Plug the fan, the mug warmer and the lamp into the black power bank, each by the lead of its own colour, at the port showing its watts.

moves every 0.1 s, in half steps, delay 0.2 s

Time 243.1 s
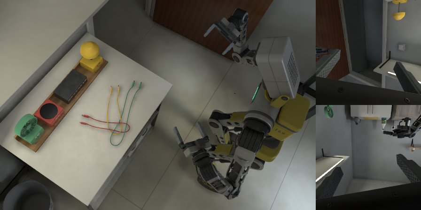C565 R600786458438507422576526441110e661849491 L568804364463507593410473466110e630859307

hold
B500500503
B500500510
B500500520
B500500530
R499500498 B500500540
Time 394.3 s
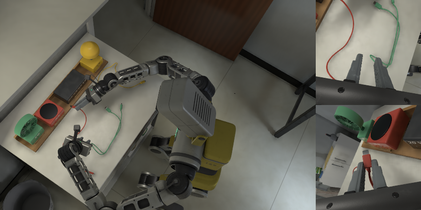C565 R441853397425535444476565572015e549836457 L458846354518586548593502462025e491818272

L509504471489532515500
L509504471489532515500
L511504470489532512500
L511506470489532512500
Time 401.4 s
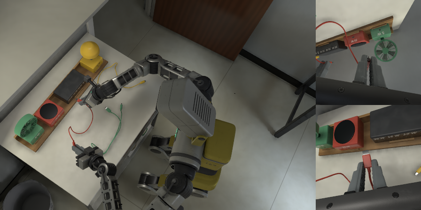C565 R448847404439579504534522591015e532823449 L446840347429539558430453446007e508816246

R507494505511510488500 L489482518505522530500
R507494505511510488500 L490480519505522530500
R507494505511510491500 L492482518504522529500
R507496508511510491500 L492482518504522529500
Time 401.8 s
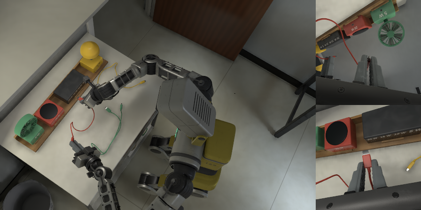C565 R449846406446583515543511590015e528820446 L444836351433522571434439456007e509819246

R505498506511510491500 L492482518504522529500
R502502506509508492500e488482489 L492484518504520529500
R491510508 L492484518505520530500
R482520510 L490484516505522530500
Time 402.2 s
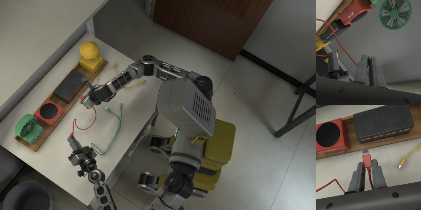C565 R451846407454585525550501587015e525817443 L442832355442506582442427464007e510826248

R479528510 L492484515504522529500
R479526510 L493482517505520527500
R484522509 L496486514504518523500e499540538
R487516506 L496492511503514519500
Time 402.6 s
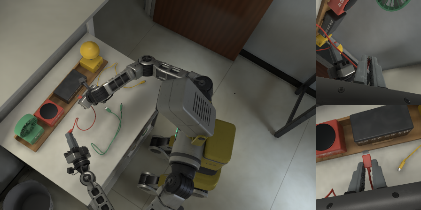C565 R447850409455585527550500586015e524817442 L440829358457492590454416470007e511836255

R491508502
hold
R500500500 L500498500500500500500
hold
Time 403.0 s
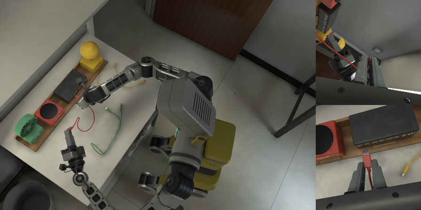C565 R445853410455585527550500586015e524818441 L439827360465486593461412472007e511840260

hold
hold
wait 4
R494526500
R490554498
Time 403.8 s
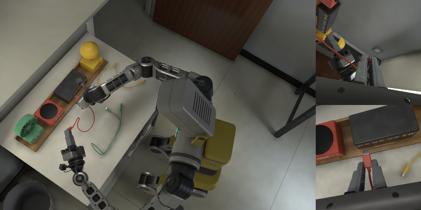C565 R445853410454585526550500586015e524818441 L440827360465486593461412472007e511840260

R490568498
R489564499500500500500
R486548502
R486528505
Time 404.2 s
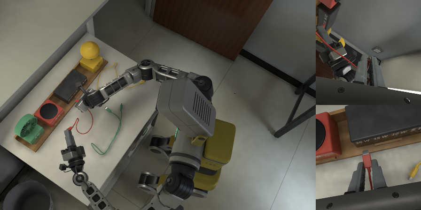C565 R442866410455585527550500586015e525823439 L440827360465486593461412472007e511840260

R484514509
R482506510
R488502505
R496500501
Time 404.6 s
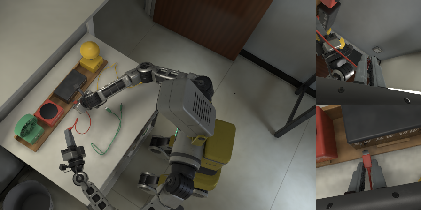C565 R439870412455585527550500586015e524823437 L439827360465486593461412472007e511840260

hold
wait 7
R498498501
R494498502
R490500504
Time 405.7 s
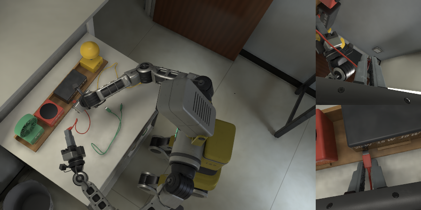C565 R438870412455585526550500586015e524823437 L440827360465486593461412472007e511840260

R490500504
R490500506
hold
hold
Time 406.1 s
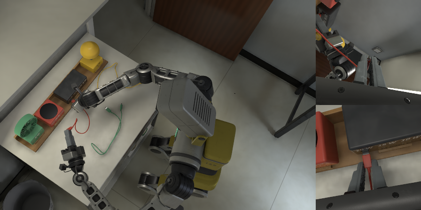C565 R437870412455585526550500586015e523823435 L440827360465486593461412472007e511840260

R495500504
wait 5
R490500506
R485500510
R485500510
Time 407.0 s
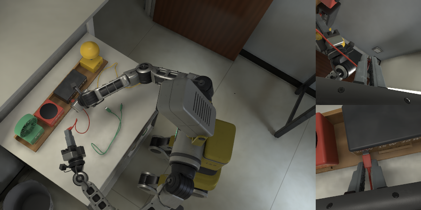C565 R436870413455586526550500586015e523822435 L440827360465486593461412472007e511840260

R488500508
hold
hold
hold
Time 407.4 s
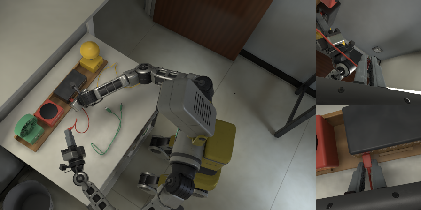C565 R435870413456586526550500586015e522822434 L440827360465486593461412472007e511840260

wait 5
R495500504
R498500501
R503500500
hold
R503500497
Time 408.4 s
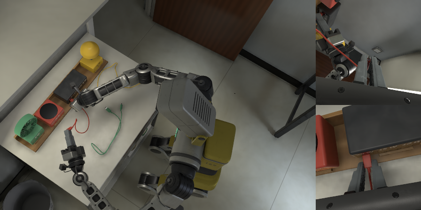C565 R435870413455585526550500586015e522822435 L439827360465486593461412472007e511840260

hold
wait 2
R504500499499500498515
R503500497499500498508
R502500499
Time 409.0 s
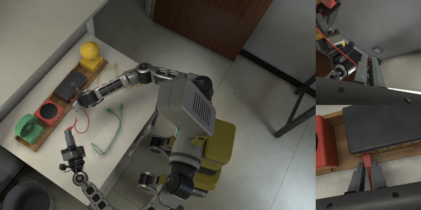C565 R435870413454585526550500586015e523822435 L439827360465486593461412472007e511840260

R500500500
hold
hold
R506490498 L510500499497504503500
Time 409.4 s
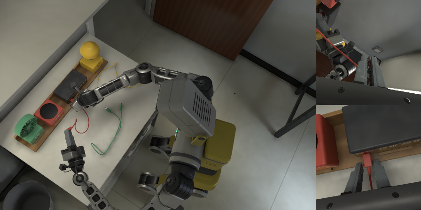C565 R436870413455585526550500586023e523822435 L439827360465486593461412472007e511840260

R515472492 L530500501494508505500
R521460487 L548498500489510509500
R522458486 L562498501486514512500
R522456486 L565498502486516512500
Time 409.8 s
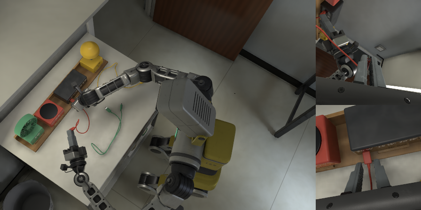C565 R439865412455585526550500587023e523821438 L445827360470489595464409478007e512838256

R524456485498496501500 L562500504486516512500
R531448478497490503500 L552500511485516513500
R539434469493482504500 L540500515485516513500
R544426462488474505500e516486534 L526502520485516513500
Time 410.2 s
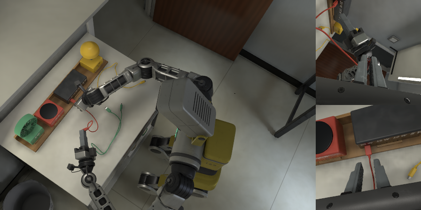C565 R444855408453585523547502588023e524818442 L458827361482497598471405492007e513833251

R545424460487470506500e518490532 L514502525485516513500
R545426460488470508500e517488528 L501504531485516513500
R544428459488470508500 L488506537485516513500
R542430460487468506500 L479506543485516513500
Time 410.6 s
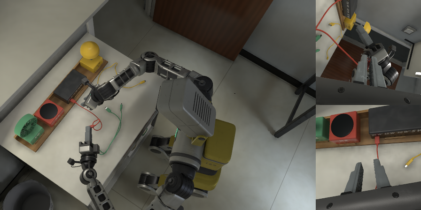C565 R453840400446584508530510595023e527815447 L462827366492506600479402504007e509830252

R541432462487468506500 L472508543485516513500
R537438463487468506500 L469508543486514512500
R529450464487470506500 L470508542485514510500e457478557
R512476468491478505500 L475506538488512511500
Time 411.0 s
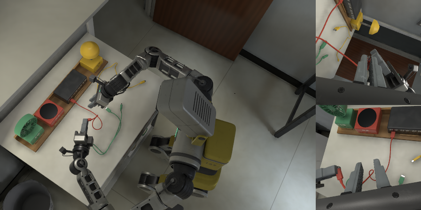C565 R462825392442581487506520598023e530812453 L457829375504517599490402517007e500827262

R492506475496488501500 L480504528489510509500
R486518483498496501500 L486504517494506505500
R492512494 L494502508497502503500
hold
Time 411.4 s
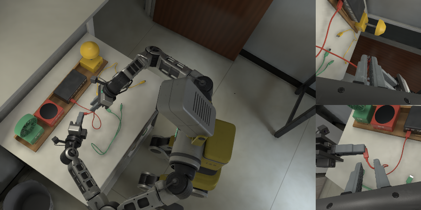C565 R463822385443578475492526596023e531812453 L452830382511526596500403526007e492823274

hold
hold
hold
hold
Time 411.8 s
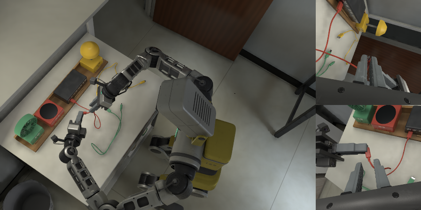C565 R463823385442578475492526596023e531813453 L452831383511526596500404527007e492823275

hold
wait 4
R488516495
R478530490497498500500
R477532489
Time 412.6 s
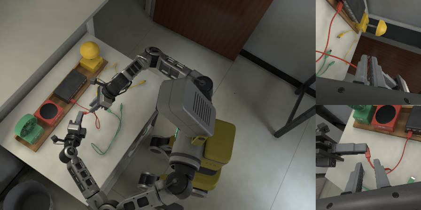C565 R463823385442578475492526596023e531813453 L452830383511526596500404526007e492823275

R482524492
R485522492
R486520493
R490512495
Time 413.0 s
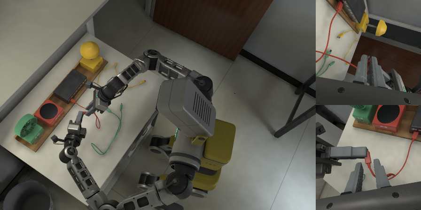C565 R458830383443577473492527596023e530815451 L452830383511526596500404526007e492823275

hold
hold
R501498502500500500477
hold
R500500500
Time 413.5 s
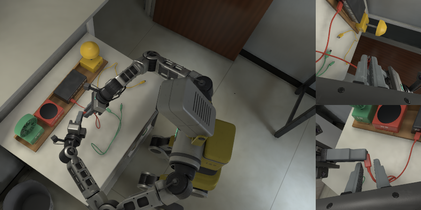C565 R456832382442577473492527596023e529817449 L452830383511526596500404526007e492823275

hold
hold
R500500500
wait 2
L500498500500500500514
L500498500500500500512
L500500500
